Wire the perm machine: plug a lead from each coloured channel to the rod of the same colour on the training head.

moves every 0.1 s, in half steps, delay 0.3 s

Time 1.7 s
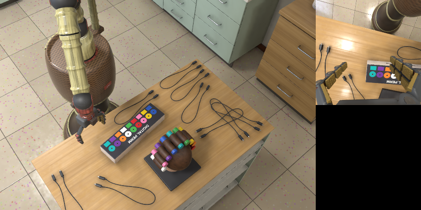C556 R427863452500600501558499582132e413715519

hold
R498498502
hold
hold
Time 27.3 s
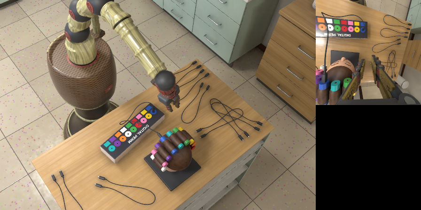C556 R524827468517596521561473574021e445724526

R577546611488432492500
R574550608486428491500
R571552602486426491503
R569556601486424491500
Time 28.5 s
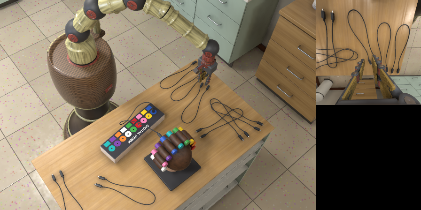C556 R572861534503600508428497569024e479739552

R509566513499486496500
R496530499
R493508497
hold
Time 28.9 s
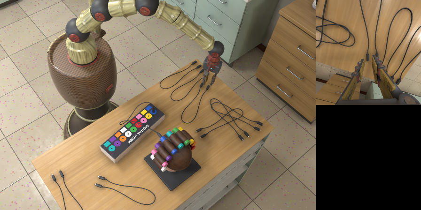C556 R581879546501600504411499546024e491753559

R498496498500500500500
hold
hold
R498508492500502500500
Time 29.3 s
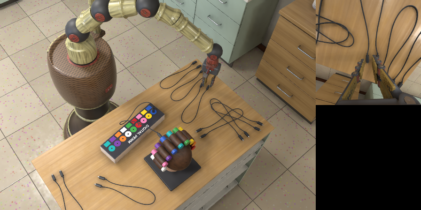C556 R580883546503600504410500545024e492755559

R497518486
R498524488500502500500
R497520495
R498516500
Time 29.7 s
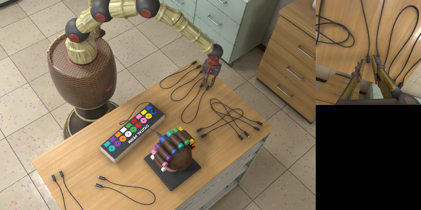C556 R581885545502600504411500545024e492755559

R496516501500500500476
R498512500
R496506501
R498500500
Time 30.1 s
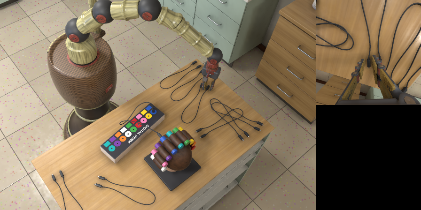C556 R581889544502600504411500545024e494759558

hold
hold
hold
hold
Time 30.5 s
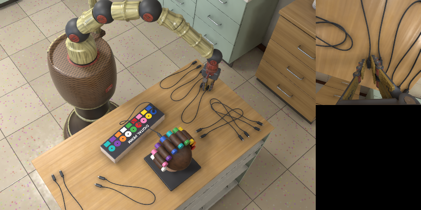C556 R581891544502600504411500545014e495760558

hold
hold
R496496499
R495494495
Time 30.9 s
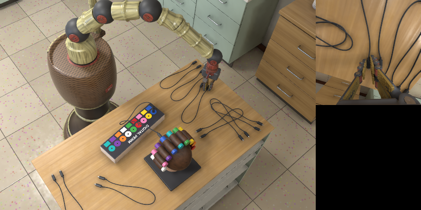C556 R581891544502600504411500545012e495760558

hold
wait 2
R496468501502504500500
R492436502506508499500
R475396507514522499500
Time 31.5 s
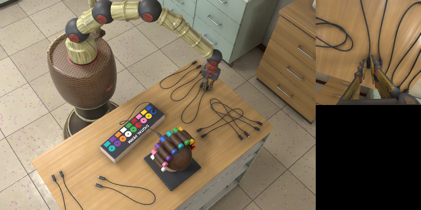C556 R581891544502600504411500545012e494760557

R450382516525538503500
R431376524534550506500
R418386529539556513500
R408404520546562517500
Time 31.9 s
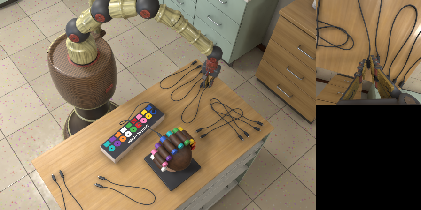C556 R579881544503600508414498552012e490753557

R400422510551566520500
R393440495554570524500
R391452483556574528500
R391466475561576531500
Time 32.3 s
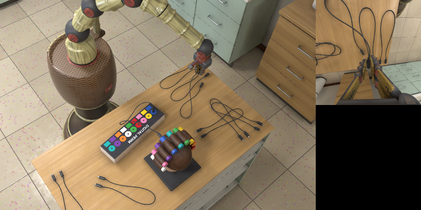C556 R564858549506595531441478578012e474735553

R395474472563576530500
R400482469565576530500
R404486468565576530500e452502434
R407490465567576528500e454508432
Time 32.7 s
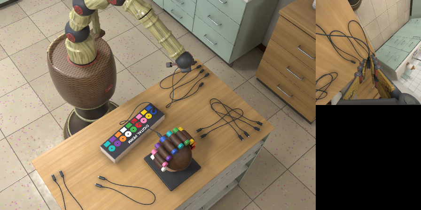C556 R543848547515579560490441580012e460727544

R411490465568576525500
R413496462570576525500
R415498462570576523500
R415498460571578519500
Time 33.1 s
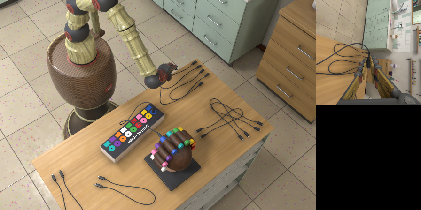C556 R524845541540553575538416538012e448726532

R417498459571578517500
R416502456572578512500
R417504453569578509500
R416508445568578505500
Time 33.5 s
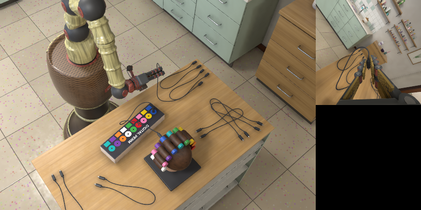C556 R507844533573526563554421470012e435729521

R417512439566578503500
R422524424559574500500
R434536413553568498500
R470556400542556496500
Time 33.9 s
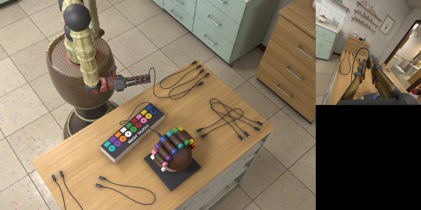C556 R490845522597510523525453415012e421734512

R510572398531542494500
R552582412519524492500e588598440
R571582435511512494500e602596451
R568566460505506497500
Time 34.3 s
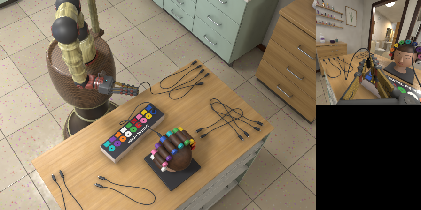C556 R477852505598507480481489402012e413744502

R549544482
R524518497
hold
hold
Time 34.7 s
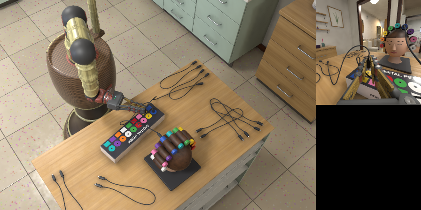C556 R489869490595505470470500405012e429762492

R502498502
hold
hold
hold
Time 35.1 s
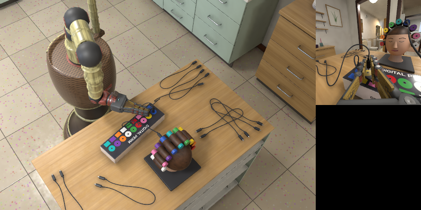C556 R492871489595506469469500405012e433765492

R499500506
R500506510
R502508508
R501508504
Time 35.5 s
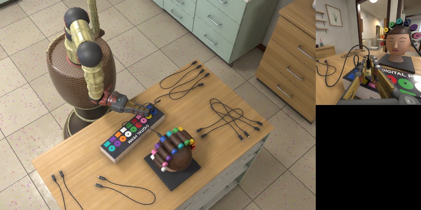C556 R492871489595506470470500405012e433765492

R498508502
R499510504
R499512504
R501512504
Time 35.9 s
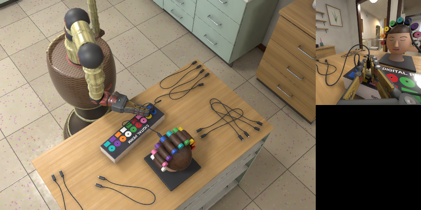C556 R493873490595506470470500405012e434767492

R500512502
R500512502
R500512502
hold
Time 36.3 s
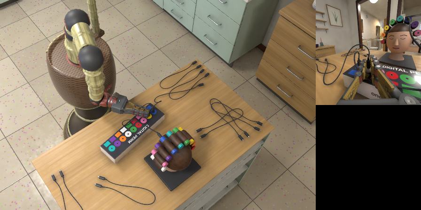C556 R492875490595505470470499405012e435770491

R501500504
R501496504
hold
hold
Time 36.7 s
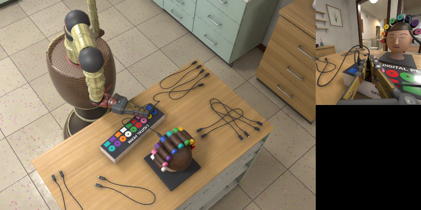C556 R492877490595505470470499405012e435772490

hold
R500498502500500500510
R500498502500500500509
hold
